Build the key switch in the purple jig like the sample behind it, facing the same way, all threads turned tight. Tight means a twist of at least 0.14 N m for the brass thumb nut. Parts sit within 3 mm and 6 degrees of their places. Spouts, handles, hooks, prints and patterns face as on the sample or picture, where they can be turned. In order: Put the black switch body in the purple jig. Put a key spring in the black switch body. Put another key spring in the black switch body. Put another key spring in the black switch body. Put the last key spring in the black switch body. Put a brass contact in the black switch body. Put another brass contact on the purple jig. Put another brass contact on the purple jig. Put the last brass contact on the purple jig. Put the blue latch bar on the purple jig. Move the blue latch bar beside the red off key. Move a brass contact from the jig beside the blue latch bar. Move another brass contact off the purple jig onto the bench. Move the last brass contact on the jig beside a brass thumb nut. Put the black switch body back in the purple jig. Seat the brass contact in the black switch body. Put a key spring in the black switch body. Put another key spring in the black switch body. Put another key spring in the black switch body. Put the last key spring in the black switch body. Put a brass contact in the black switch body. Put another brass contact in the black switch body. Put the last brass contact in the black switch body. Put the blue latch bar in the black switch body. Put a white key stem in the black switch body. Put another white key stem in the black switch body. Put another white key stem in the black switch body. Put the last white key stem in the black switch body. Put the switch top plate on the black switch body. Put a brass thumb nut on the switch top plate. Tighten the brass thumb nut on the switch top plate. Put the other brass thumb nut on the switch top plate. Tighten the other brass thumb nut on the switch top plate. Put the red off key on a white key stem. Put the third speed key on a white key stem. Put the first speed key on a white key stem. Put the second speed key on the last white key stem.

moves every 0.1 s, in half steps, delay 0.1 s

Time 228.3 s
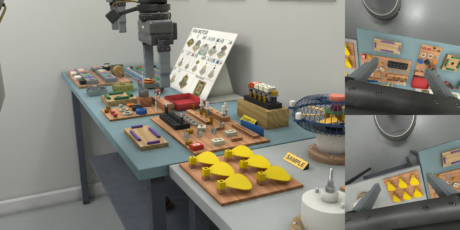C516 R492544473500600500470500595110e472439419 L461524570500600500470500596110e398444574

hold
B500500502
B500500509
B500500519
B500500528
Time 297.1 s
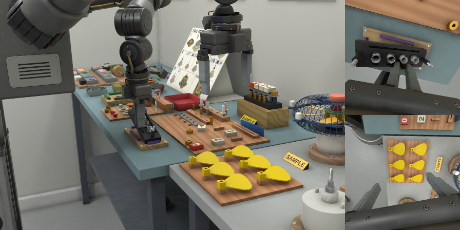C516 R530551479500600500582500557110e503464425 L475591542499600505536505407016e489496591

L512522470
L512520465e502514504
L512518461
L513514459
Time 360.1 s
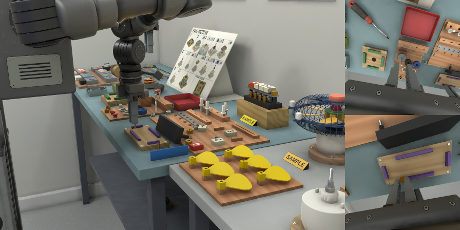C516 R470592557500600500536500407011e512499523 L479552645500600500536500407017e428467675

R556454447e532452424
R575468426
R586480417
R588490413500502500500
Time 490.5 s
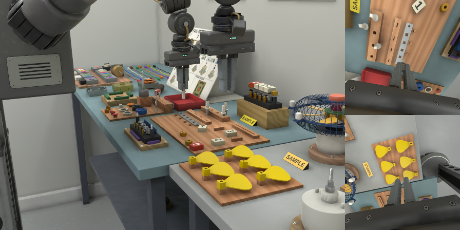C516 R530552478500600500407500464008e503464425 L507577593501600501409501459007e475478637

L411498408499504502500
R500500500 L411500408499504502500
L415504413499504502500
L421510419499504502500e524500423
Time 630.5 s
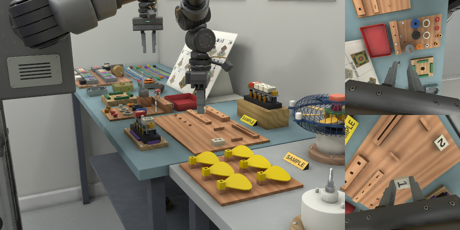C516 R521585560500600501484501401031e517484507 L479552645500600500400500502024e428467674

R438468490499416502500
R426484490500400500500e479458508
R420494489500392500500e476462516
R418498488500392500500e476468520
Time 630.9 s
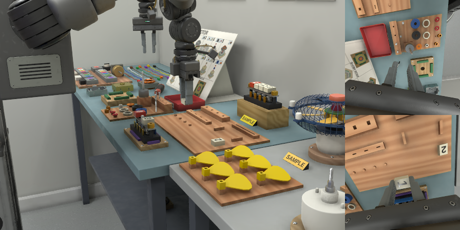C516 R508579558500600500542500409031e514474507 L479552645500600500400500502024e428467674

R419500486500392500500e478474521
R421500487500392500500e475476525
R418504488499392502500e473480528
R420506489499394502500e473486533
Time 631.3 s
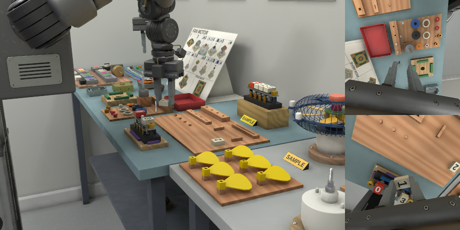C516 R492579556500600500593500463031e509468511 L479552645500600500400500502024e428466674

R427514488500402500500e476496535
R438518490500414500500
R458522493500442500500
R477518495499470502500e504522512
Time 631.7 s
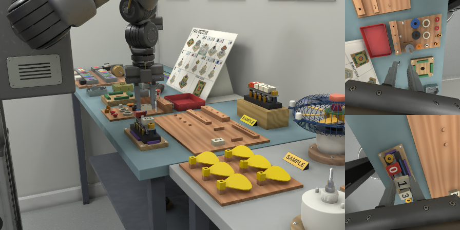C516 R478582554500600500596500526031e504467518 L479552645500600500400500502024e428467674

R492510498501488503500
R498504499
hold
hold
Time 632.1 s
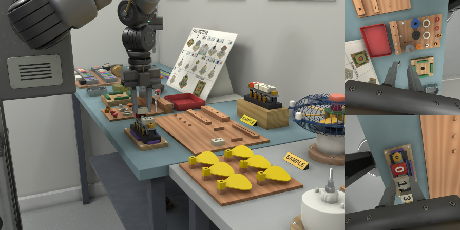C516 R477584553499600500594501535031e505470520 L479552645500600500400500502024e428467674

hold
R500504500
R500508500
R501512498
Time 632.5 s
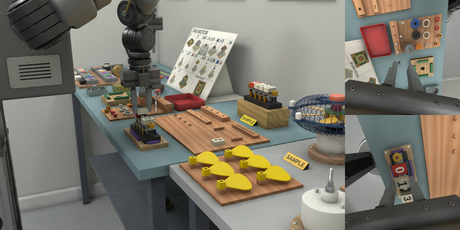C516 R476584553499600500594501535031e505470520 L479552645500600500400500502024e428467674

R500514500499500497500
R500516500
R500516500e512526503
R500518500e521534496
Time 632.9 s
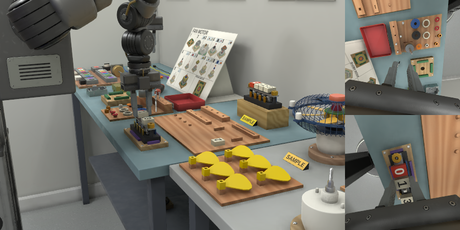C516 R476587553500600500594500535031e505472521 L479552645500600500400500502024e428467674

R501522498e517534499
R501522498e511528502
R500520500
R500522500
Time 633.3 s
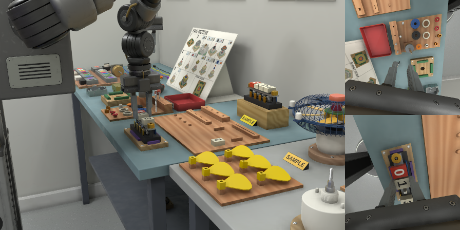C516 R476588553501600500594499535031e507476521 L479552645500600500400500502024e428467674

hold
hold
R500510500501500503510
R500502500501500503505
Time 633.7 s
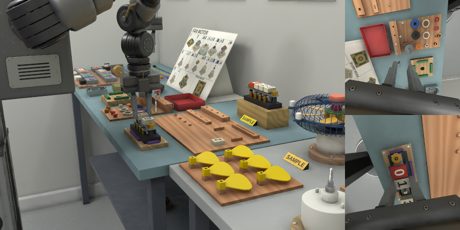C516 R476588553501600500594499535031e507476521 L479552645500600500400500502024e428467674

R500500500
hold
hold
hold
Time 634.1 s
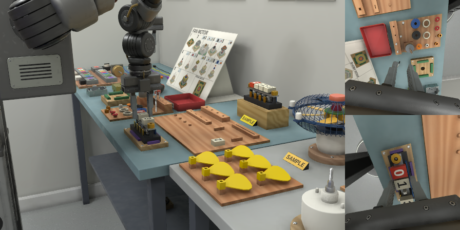C516 R477588553500600500594500535036e508477520 L479552645500600500400500502024e428467674

hold
hold
hold
hold
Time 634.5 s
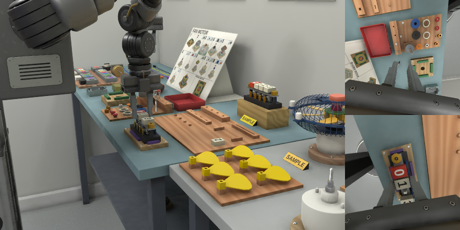C516 R477588553500600500594500535036e508477520 L479552645500600500400500502024e428467674

hold
R500494500
R501484498
R504464498
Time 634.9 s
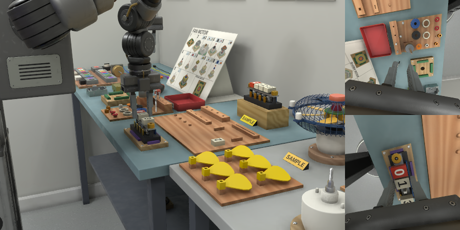C516 R477587553500600500594500535036e508476520 L479552645500600500400500502024e428467674

R511446493
R535440484
R561448469500500500506
R589472458e527474418
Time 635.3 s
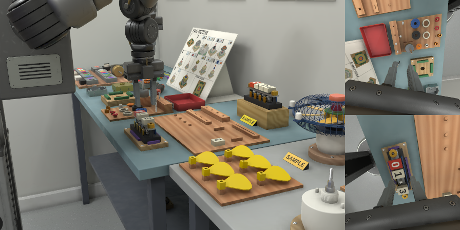C516 R481577551500600500594500535036e508469514 L479552645500600500400500502024e428467674

R610494450
R619512446
R620520445
R615524446
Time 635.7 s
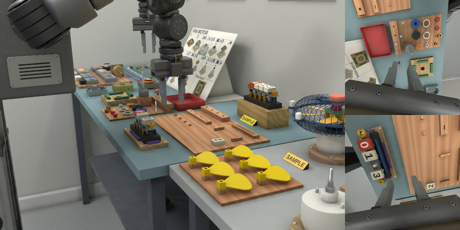C516 R503576541500600501594500535042e514467496 L479552645500600500400500502024e428466674

R611524448e531540430
R604526453e531554437
R589534458e529560445
R560544471e521554473
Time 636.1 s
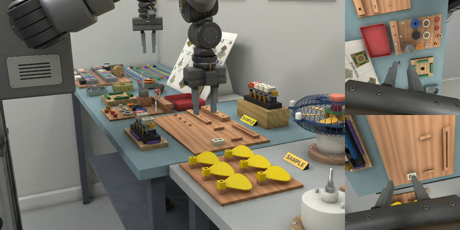C516 R524581531499600500594500535042e521474482 L479552645500600500400500502024e428467674

R533552485498498499500
R512546496
R502534501
R500516500
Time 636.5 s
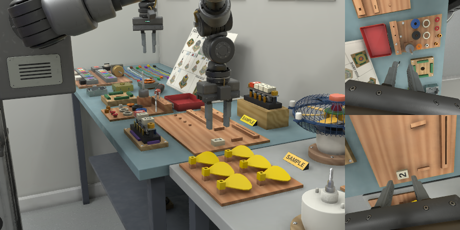C516 R531591528499600500594501535042e524484479 L479552645500600500400500502024e428466674

hold
hold
hold
R499500502
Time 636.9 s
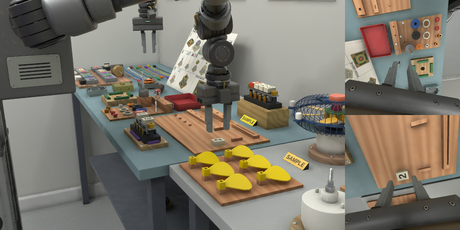C516 R531592528500600500594500535042e525486479 L479552645500600500400500502024e428466674

hold
hold
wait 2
R500508500
R500516500
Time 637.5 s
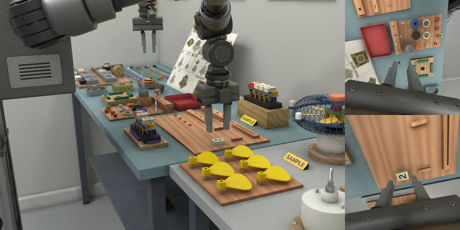C516 R531592528500600500594500535042e525486479 L479552645500600500400500502024e428466674

R500528500e506528501
R500536500e509544496
R498538499e508542498
R500530500e505532499
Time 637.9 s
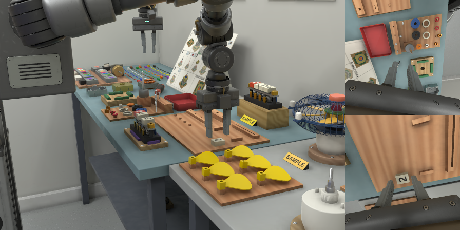C516 R531597529500600500594500535042e526491479 L479552645500600500400500502024e428467674

R500520500
R500512500
hold
hold
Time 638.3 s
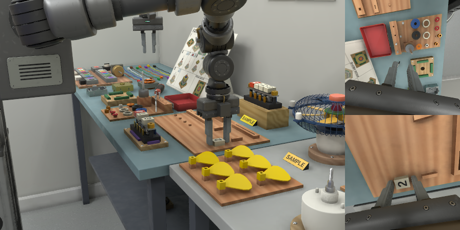C516 R531602528500600500594500535042e527496479 L479552645500600500400500502024e428467674

hold
R500500500500500500460
R500500500500500500460
R500500500500500500461
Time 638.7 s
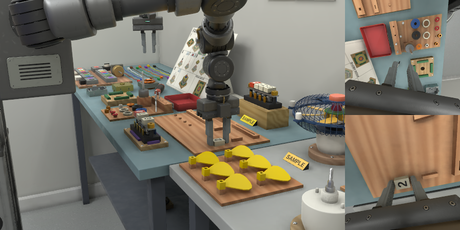C516 R531602528500600500594500535032e527496479 L479552645500600500400500502024e428467674

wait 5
R498498499
hold
hold
R501500498
hold
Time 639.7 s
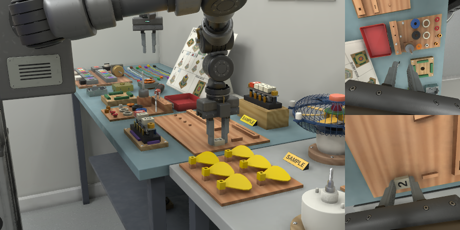C516 R531602528500600500594500535031e527496479 L479552645500600500400500502024e428467674

hold
R500494500
R500484500
R500460500
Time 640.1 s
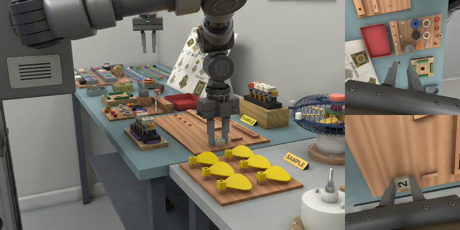C516 R531601528500600500594500535031e527495479 L479552645500600500400500502024e428467674

R497438501500502500500
R495420501500508500500
R489416503500518500500
R474428508500544500500
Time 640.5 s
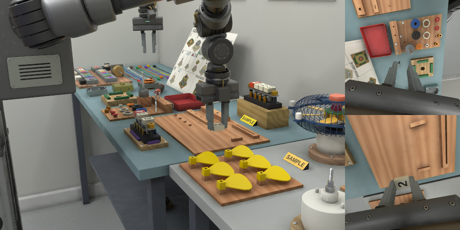C516 R530588528500600500595500532031e525488477 L479552645500600500400500502024e428467674

R458452514500572500500e491472506
R444472519500596500500e496488514
R437484523499608502500e499500521
R433494525499614502500e502508524
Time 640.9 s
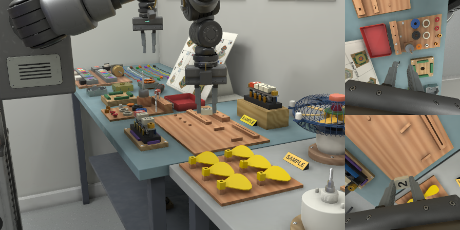C516 R521579532500600500598500480031e524481477 L479552645500600500400500502024e428467674

R434498523500614500500e500512531
R434500523500614500500e499510532
R434500523500616500500e499510537
R434500523500616500500e498512541
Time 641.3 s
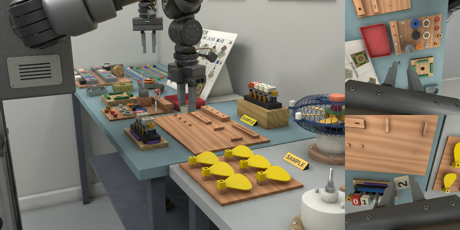C516 R508579536500600500555500416031e524483482 L479552645500600500400500502024e428467674

R434500523500616500500e496510545
R434502523502616501500e492508547
R434502523499616502500e490506550
R434504523499616502500e488508554
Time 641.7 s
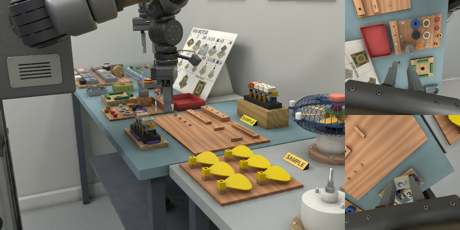C516 R495579541500600500478500403031e523485491 L479552645500600500400500502024e428466674

R435508521499614502500e483510558
R441514520500606500500e482502557
R447518517500592500500e478494555
R465518511500564500500e481494542
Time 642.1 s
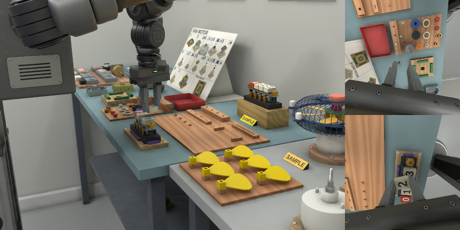C516 R483581545500600500417500444031e520486503 L479552645500600500400500502024e428467674

R480516506502536501500e491506523
R493510503502516501500
hold
hold
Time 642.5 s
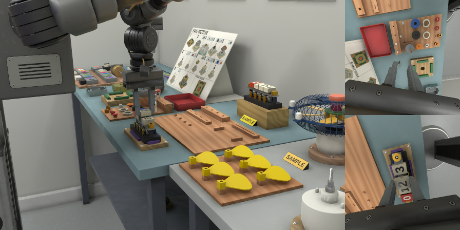C516 R479584547500600500406500465031e518487509 L479552645500600500400500502024e428467674

hold
hold
R498504499
R499508497
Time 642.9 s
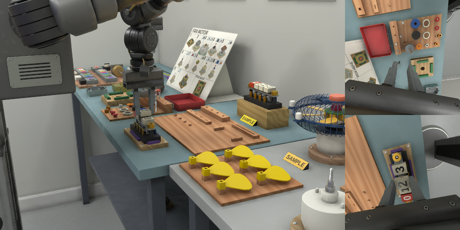C516 R479584547500600500406500465031e518487508 L479552645500600500400500502024e428467674

R501512498
R501514498
R500516500
R500516500
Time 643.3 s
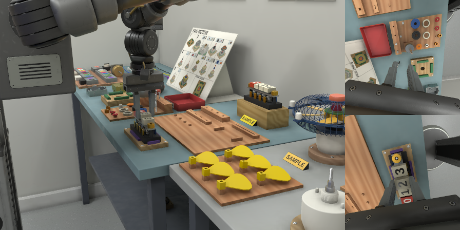C516 R479586547500600500406500465031e518489509 L479552645500600500400500502024e428467674

R500518500
R501522498
R501522498
R500520500
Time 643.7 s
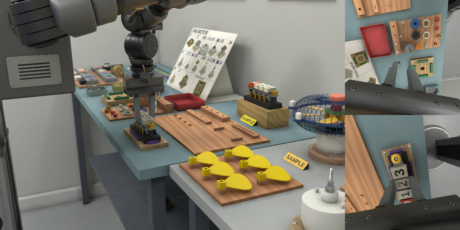C516 R479588547500600501406500465031e518491509 L479552645500600500400500502024e428467674

hold
hold
hold
R501510498499500502510
R501502498499500502505
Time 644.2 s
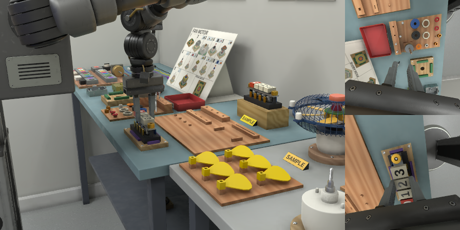C516 R479588547500600500406500465031e518491510 L479552645500600500400500502024e428467674

R499500497
hold
hold
hold
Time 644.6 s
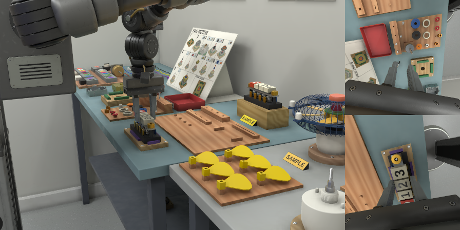C516 R479588547500600500406500465036e518491509 L480552645500600500400500502024e428467674

hold
R502500501
hold
hold
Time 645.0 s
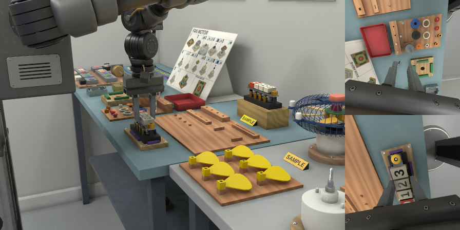C516 R479588547500600500406500465036e518491509 L479552645500600500400500502024e428466674

hold
R500494500
R500486500
R500466500
R499446497
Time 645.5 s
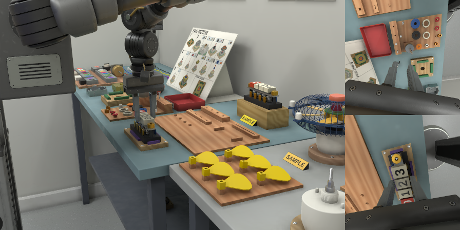C516 R479587547500600500406500465036e518490509 L479552645500600500400500502024e428467674

R506430490
R516428477
R535438454
R551452432500500500500e514456401
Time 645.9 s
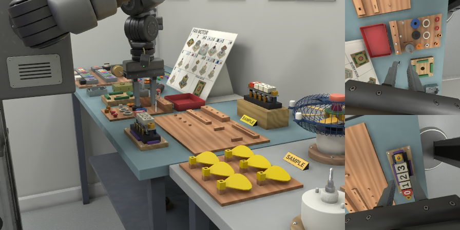C516 R480574545500600500406500465036e517479503 L479552645500600500400500502024e428467674

R562464418e514468385
R565468413e511474375
R566470411
R565470413
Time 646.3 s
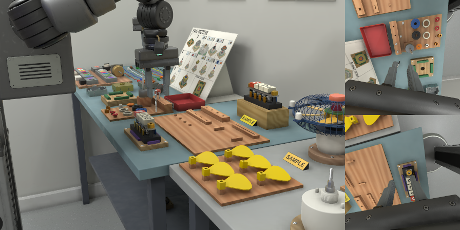C516 R492566530500600500406500465036e520472481 L479552645500600500400500502024e428467674

R566472411
R566472411e476478382
R564472415e465470397
R560472422
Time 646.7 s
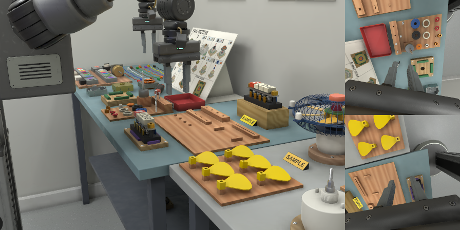C516 R505560512499600500406500465036e518470456 L479552645500600500400500502024e428467674

R545478441
R529486459
R516494482
R506498494
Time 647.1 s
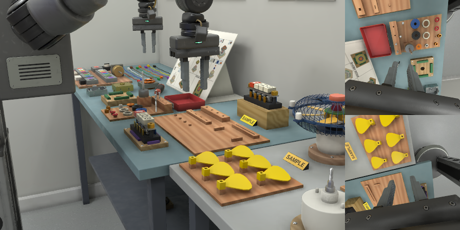C516 R514556499499600501406500465036e513468441 L479552645500600500400500502024e428467674

hold
hold
hold
hold
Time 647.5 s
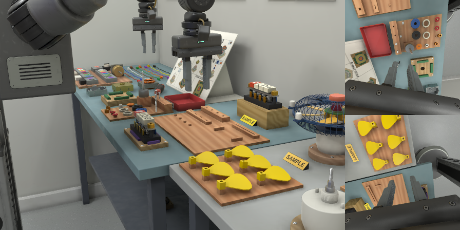C516 R515555499500600500406500465036e512468440 L479552645500600500400500502024e428467674

hold
hold
hold
hold
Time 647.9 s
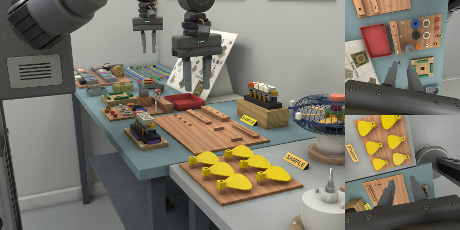C516 R515555498500600500406500465036e512468440 L479552645500600500400500502024e428467674

hold
hold
hold
hold
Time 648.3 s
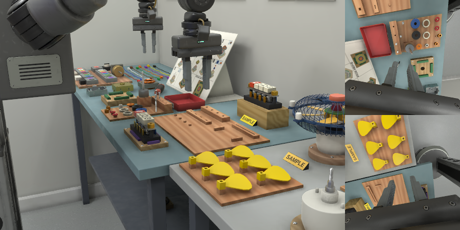C516 R515555499500600500406500465036e512468440 L479552645500600500400500502024e428467674

done
